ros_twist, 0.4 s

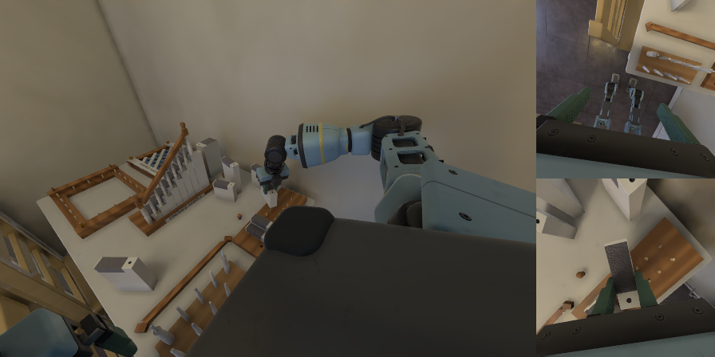R 436 -529 128, 19 -11 -98, -55 -83 -1, 31. L 320 46 302, 0 0 -100, 2 -100 0, 110. Base. Head -57 38. Camera 146 -73 607, 43 -66 -62, -84 -55 0

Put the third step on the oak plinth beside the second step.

right_twist: {linear: {x: -0.108, y: 0.132, z: 0.007}, angular: {x: 0.02, y: 0.00, z: 1.07}}
right_gripper: {position: 0.000}
left_twist: {linear: {x: 0.000, y: 0.000, z: 0.000}, angular: {x: 0.00, y: 0.00, z: 0.00}}
left_gripper: {position: 0.110}
cmd_vel: {linear: {x: 0.000, y: 0.000}, angular: {z: 0.000}}
head: {pan: 0.00, tilt: 0.00}
